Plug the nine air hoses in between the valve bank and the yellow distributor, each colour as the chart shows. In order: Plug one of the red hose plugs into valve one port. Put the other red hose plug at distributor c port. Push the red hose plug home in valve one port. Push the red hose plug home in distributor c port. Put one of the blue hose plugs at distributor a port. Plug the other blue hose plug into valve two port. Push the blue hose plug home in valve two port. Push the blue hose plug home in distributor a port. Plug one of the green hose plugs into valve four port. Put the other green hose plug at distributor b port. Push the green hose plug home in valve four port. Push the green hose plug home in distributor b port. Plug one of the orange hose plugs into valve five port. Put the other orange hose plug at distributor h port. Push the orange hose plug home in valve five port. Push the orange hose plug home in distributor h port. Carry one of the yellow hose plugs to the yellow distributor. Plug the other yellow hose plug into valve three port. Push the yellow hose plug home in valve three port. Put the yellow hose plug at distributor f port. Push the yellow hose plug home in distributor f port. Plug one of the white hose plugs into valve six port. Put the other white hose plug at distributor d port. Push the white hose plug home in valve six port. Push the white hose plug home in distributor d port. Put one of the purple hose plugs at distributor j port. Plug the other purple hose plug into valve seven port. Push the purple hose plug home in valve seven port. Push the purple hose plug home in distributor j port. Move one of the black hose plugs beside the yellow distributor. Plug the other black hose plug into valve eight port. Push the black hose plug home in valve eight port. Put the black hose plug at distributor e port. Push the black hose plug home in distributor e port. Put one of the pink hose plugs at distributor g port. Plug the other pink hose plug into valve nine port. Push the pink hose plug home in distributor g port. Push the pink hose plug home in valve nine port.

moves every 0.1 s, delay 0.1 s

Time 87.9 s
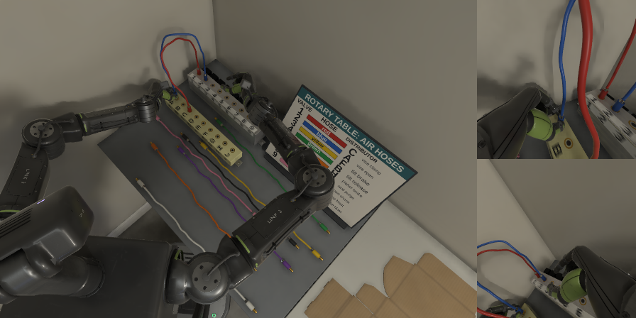C566 R493718414422546543548500588013t515527624i515566625m506544574r490540566l478539559e547678303 L440747423552576539558502418001t515465624i517442626m507455563r490457556l478458551e371687340

L500507498t504470487i505531484
Lt505467484i506534481
L500504498t505463481i507536478
hold
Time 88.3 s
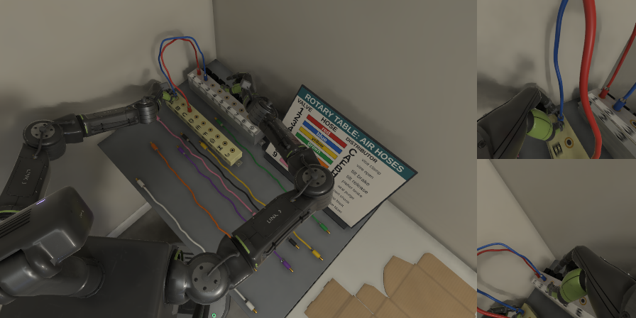C566 R493718414422546543548500588013t515527624i515566625m506544574r490540566l478539559e547678303 L440748423552576539558502419001t515465624i516443626m507455562r490457556l478458551e372688340

hold
hold
hold
L499503498t503473489i504527487
L499502499t501492497i501508497
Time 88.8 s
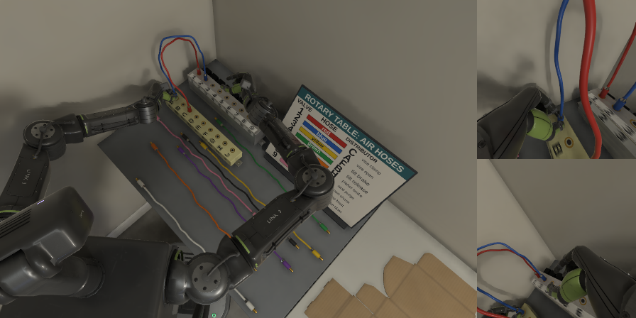C566 R493718414422546543548500588013t515527624i515566625m506544574r490540566l478539559e547678303 L440748423552576539558502419001t515465624i517443626m507455562r490457556l478458551e372688340

L499499499t500501500i500499500
L499496499t500503500i499497500
L498491498t500505500i499495500m500500501
L497486498t500505500i499495499m500500502r500501502l500500503e498489501
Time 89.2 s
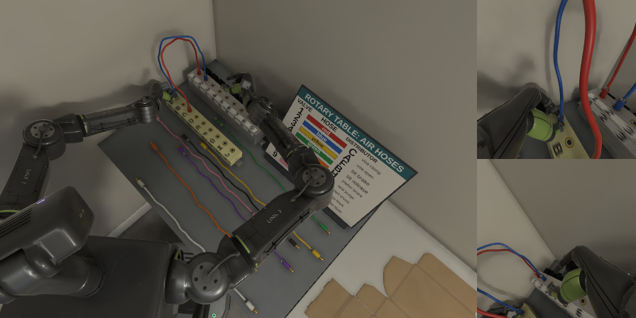C566 R493718414422546543548500588013t515527624i515566625m506544574r490540566l478539559e547678303 L440748423552576539558502418005t515467624i516440626m507455563r490457556l478458551e371687340

L497489498m500501507r500502506l500501504e500491501
L499495498t500501500m500501505r500501505l501503506e501498500
Li499500500m499501507r500503504l500502503
Lm499500505r500502504
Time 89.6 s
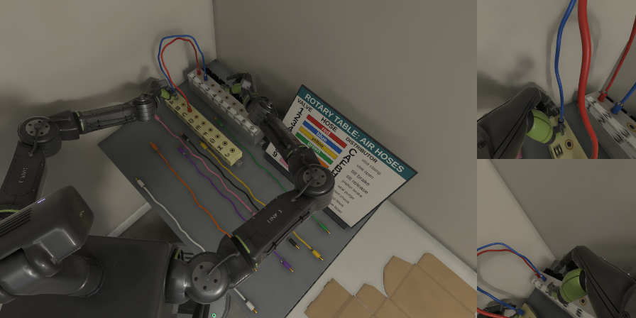C566 R493718414422546543548500588013t515527624i515566625m506544574r490540566l478539559e547678303 L440745423552576539558502418011t515471624i516435625m507456568r490459561l478460556e370685340

Lt500495500i500504500m500500505r500500505l501501503
L500499500t500496500
L500499501t500496500i501504500r500499502
L500498500t500496500i501504500l500500501
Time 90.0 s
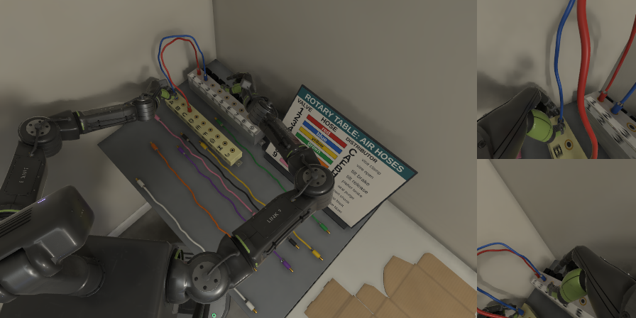C566 R493718414422546543548500588013t515527624i515566625m506544574r490540566l478539559e547678303 L440745423552576539558502418005t515467624i515438625m507457574r490460566l479461559e371685340

L499497499i500504500
Lt500497500i500504500
L498499499t500496500i500504500
Lt500496500i501504500
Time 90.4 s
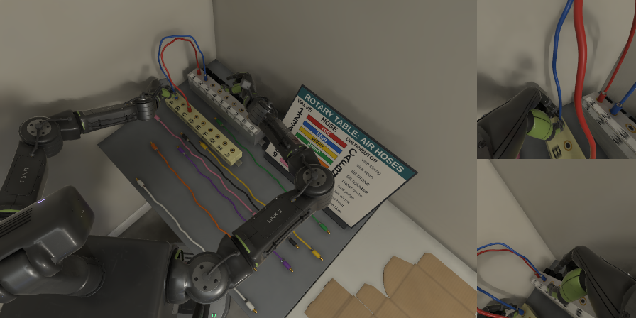C566 R493718414422546543548500588013t515527624i515566625m506544574r490540566l478539559e547678303 L440744424552576539558502418000t515464624i516443625m507456574r490460566l479461560e371685340

L499501499t500496499i501504499
L499503499t501483494i503517494m500500498r500500497l500500498
L500506498t503473488i505527487m500500497l501500497
L500508498499500500500t503470486i505529485m500500497r500500497
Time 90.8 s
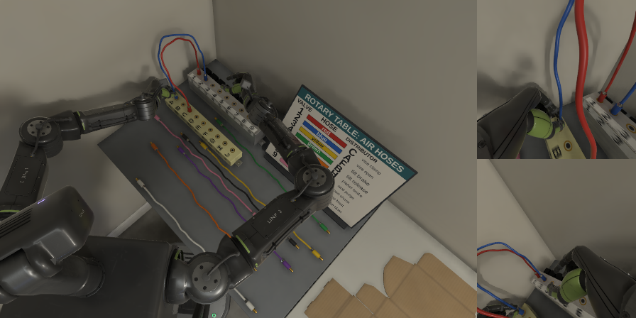C566 R493718414422546543548500588013t515527624i515566625m506544574r490540566l478539559e547678303 L440745424552576539558502418000t516463624i517445626m507456573r490460565l479461559e371685340

L500511497m500500497r500500497l501499497
L500513496m500500497r500500497
L500516496m500500497r500500497l500500498
L500518496m500500497r500500497l500500498
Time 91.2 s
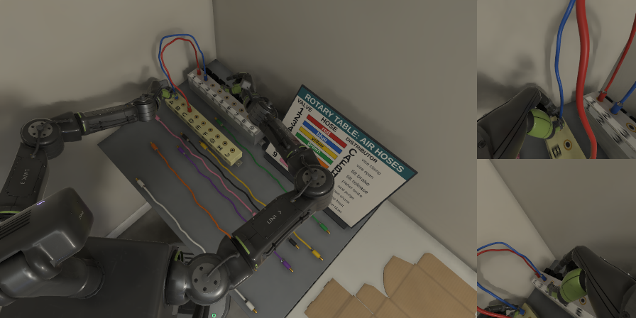C566 R493717413422545543548500588013t515527624i515566625m506544574r490540566l478539559e546678304 L441745423553575539558502419000t516462624i517445625m507456569r490460561l479460555e371687340

L500518496
L500516495i505529485m500500497r500499497l500499498
hold
L500516496m500500497l500499498
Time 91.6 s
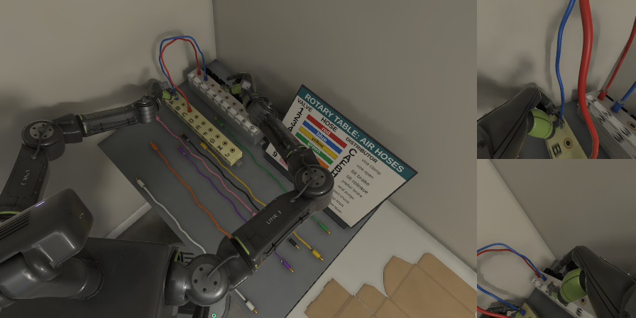C566 R493718414422545543548500588013t515527624i515566625m506544574r490540566l478539559e546678304 L441747423553575540558502419000t516462624i517445626m507456566r490460559l479460553e372687340

Lm500499498r499499499
hold
hold
R500497492499499497500 L500509497t503472487i505528486r500499499l500499500
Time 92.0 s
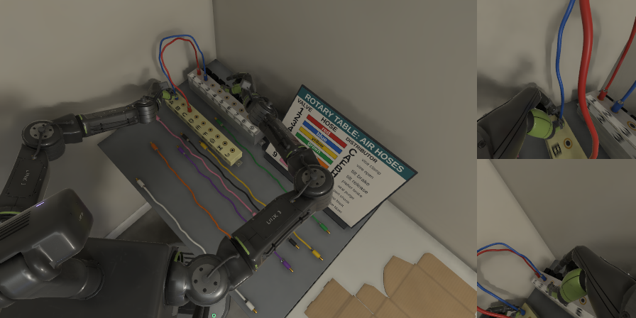C566 R493718414422545543548500588013t515527624i515566625m506544574r490540566l478539559e546678304 L441747423553575540558502419000t516462624i517445626m507455563r490458557l478459551e372687340

R501495482499498494500 L499503499t501483493i502517492m500500502r500500502l500500501
R503492473498498491500 L499499499t500500498i500499498m500501507r500501506l500501503
R503490467497498488500 L498495498t499510500i499489500m500501509r500501505l500501505e501495501
R502489465497498487500 L491486495500500499500t499511500i499488500l501501504e489488500
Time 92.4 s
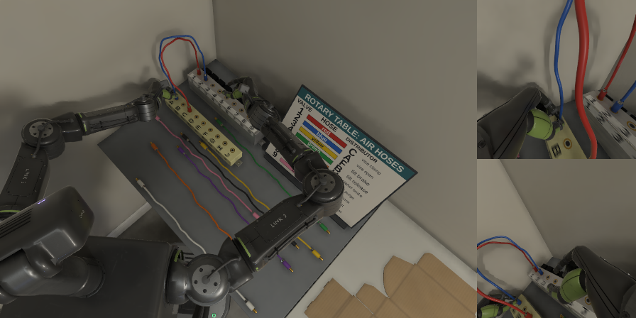C566 R495715403428557539545496589013t515527624i515566625m506544574r490540566l478539559e552671296 L441746423552576538558501418000t516464623i516442624m507456570r490459561l478460554e371686340

R502490464496498488500 L483477492500501499500t499510501i499490501m499500505r500500502
R503494467496498488500 L481475488499502503500t500504500i499497500r500500502l500500502
R506498472495498488500 L483475484497504507500r500500502l500500502
R509503478494499488500 L489481483495506511500i500501500r500500502
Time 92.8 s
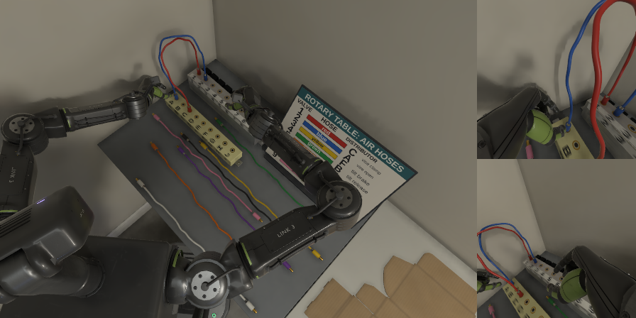C566 R497713391437569535543493590013t515527624i515566625m506544574r490540566l478539559e555666289 L434737419551578536556502417014t515473624i515433625m506456574r490459563l478460557e364680340

R511506482494499488500 L495487484495507513500t500499500r500500502
R512509484493500489500e502499494 L497490485495507514500l501500501e505480501
R512509485493501489500e503503495 L497491485495506515500r500501501e507479499
R511509485494500488500e502505497 L497490483495506515500l500501501
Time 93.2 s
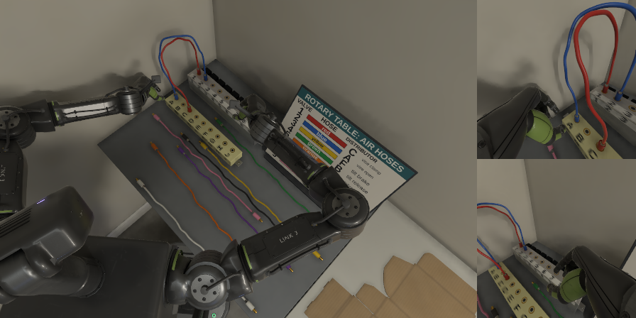C566 R504717383450582528542495591013t515527624i515566625m506544574r490540566l478539559e557663284 L431732412537589525547506412013t515473624i515433625m506456574r490459565l479460559e361670339

R511509485494500488500e501502498 L497490483494506514500l500501501
R511510485494501489500e500499499 L497491484494506514500
R511509486494501489500e500497499 L497491485495506514500
R509507488495501491500 L497493487496505511500
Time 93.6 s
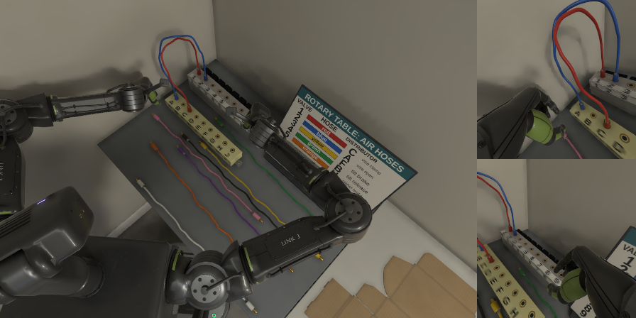C566 R511723376468593519542496591013t515527624i515566625m506544574r490540566l478539559e558664281 L430728404516598514536507407012t515472624i515433625m506456574r490460566l479461560e365661338

R506505491496500494500 L498495490497504508500
R503502495498500497500 L498497495
L499498498
L499499499500500500500
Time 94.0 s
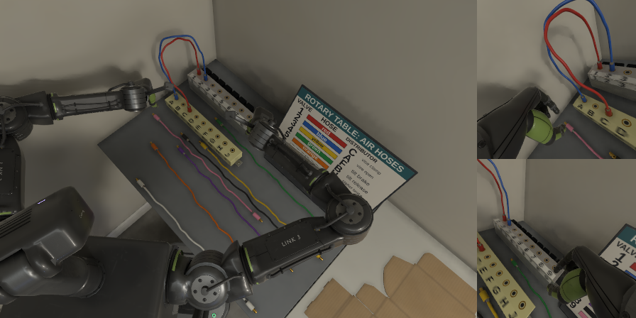C566 R513725374473595516542497591013t515527624i515566625m506544574r490540566l478539559e559663281 L429727401509599510531507405012t515472624i515433625m506456574r490460566l479461560e366659338

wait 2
B498500494
B496500483
B493500470
B490500459
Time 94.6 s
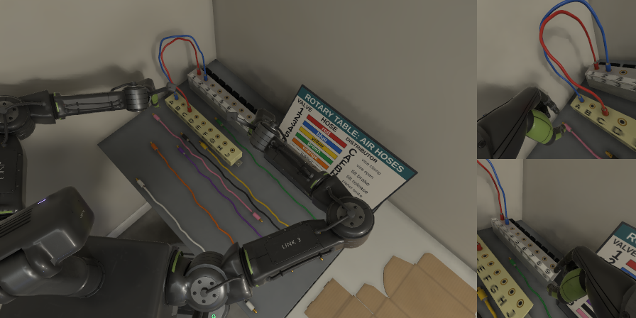C566 R517725370474595517545497589013t515527624i515566625m506544574r490540566l478539559e560663273 L434727400510599510528507404012t515472624i515433625m506456574r490460566l479461560e370659340

B488500449
B486500440
B484500434
R498499500 B482500429
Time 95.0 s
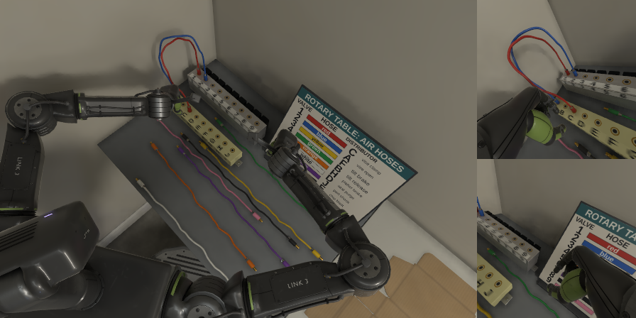C566 R536724347477595521559497580013t515527624i515566625m506544574r490540566l478539559e562663243 L460727392511599508512507401012t515472624i515433625m506456574r490460566l479461560e387659343

B482500426
B482500425
L498499500 B482500426
B483500429
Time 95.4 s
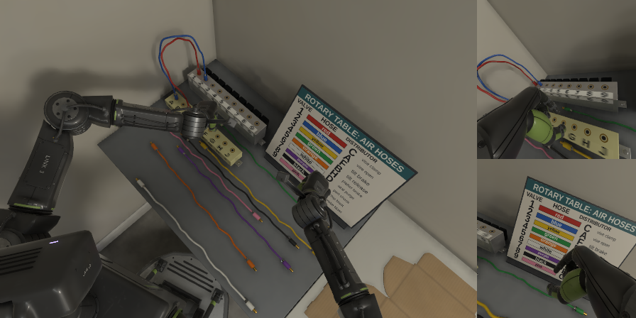C566 R555725313482595526576497565013t515527624i515566625m506544574r490540566l478539559e556663205 L490727373513599505489507401012t515472624i515433625m506456574r490460566l479461560e409659342

L498499500500500500500 B484501435
B486501442
B488500451
B491499461
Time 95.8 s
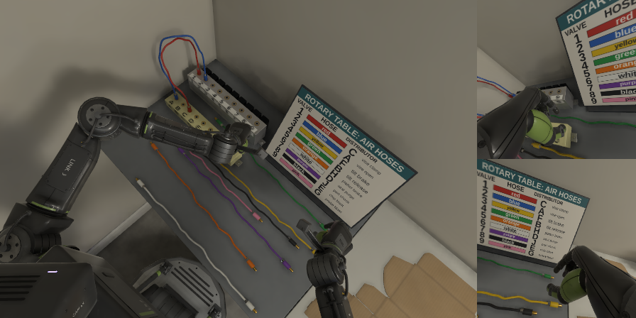C566 R564724281487595529587497549013t515527624i515566625m506544574r490540566l478539559e546663177 L512727352513599503470507405012t515472624i515433625m506456574r490460566l479461560e426659338

B493500472
B496500484
hold
hold
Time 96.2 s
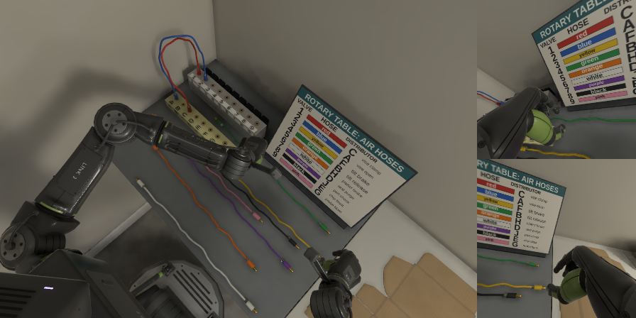C566 R566725268490595530590497542013t515527624i515566625m506544574r490540566l478539559e541663169 L520727343513599502463507407012t515472624i515433625m506456574r490460566l479461560e431659336

R500502506496499498500 L491500504502502503500 B500500500
R501505510492498495500 L482501506504503507500
R500507514489497492500 L475502509506504509500
R501509518487497491500 L471503511507506511500
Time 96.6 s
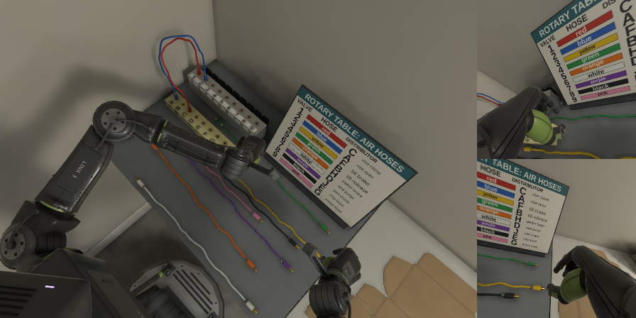C566 R567727271494597522589496545013t515527624i515566625m506544574r490540566l478539559e543661177 L515728346506600506460508409012t515472624i515433625m506456574r490460566l479461560e428658337

R502510520485497491500 L469503513507506512500
R503511520485496491500e504500544 L469503513507506512500e491492503
R502511520485496491500e502503543 L470503513508506512500e492491502
R502511519485496491500e499501545 L470503511508506513500e492493502
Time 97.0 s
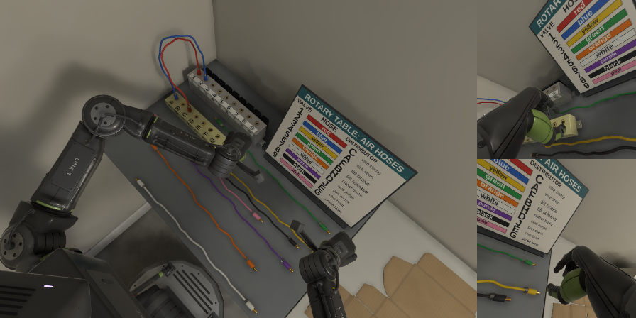C566 R569732279507600499586495551013t515527624i515566625m506544574r490540566l478539559e545660196 L501730352490598517450510414012t515472624i515433625m506456574r490460566l479461560e423654339

R502511519486496490500e496501546 L469503511507505513500
R502512519486497490500e493502545 L469502512507505512500e488501506
R502512519486497490500 L469501512507506512500e485505508
R502511520486496491500e491512542 L469499512508506512500e483508509
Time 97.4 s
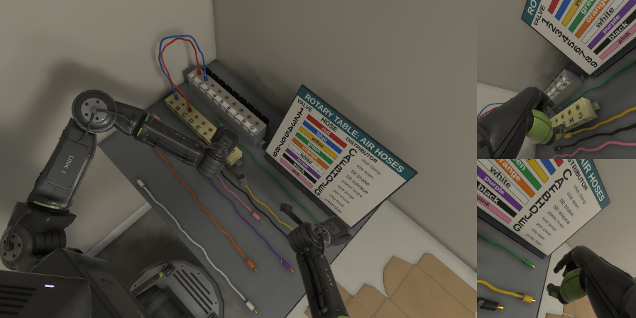C566 R571737286520596481583494556013t515527624i515566625m506544574r490540566l478539559e543660210 L489731357475593528442509419012t515472624i515433625m506456574r490460566l479461560e419653341

R502512519485496491500e490519539 L469497512508506513500e483507508
R502513518485496491500 L469496512507506513500e484503506
R503513518486496490500 L470496512507506512500e481504507
R503513519486496490500e482524537 L470497511508506512500e481506507
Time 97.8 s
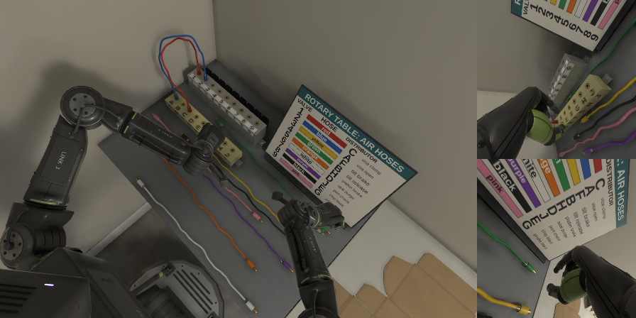C566 R573743295536584459578497563013t515527624i515566625m506544574r490540566l478539559e536668232 L473729364460581543432505427012t515472624i515433625m506456574r490460566l479461560e408656345

R502516519486496491500e481533534 L470502511508505512500e483512507
R502520516487497492500e480536530 L473506510507505511500e482518508
R502522509493498494500e485533518 L484513505504503506500e491522506
R500522502498499498500e493528506 L495517500e502518503
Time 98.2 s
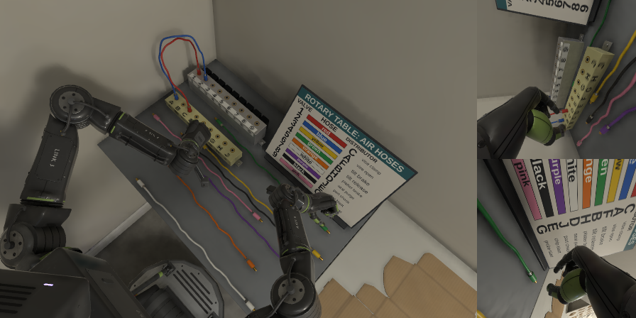C566 R574751303548569446574500567013t515527624i515566625m506544574r490540566l478539559e528682244 L461731369452569554426500433012t515472624i515434625m506456574r490460566l479461560e400663348

R501514497 L500511498e504510501
R501504497
R500498498
L499499499
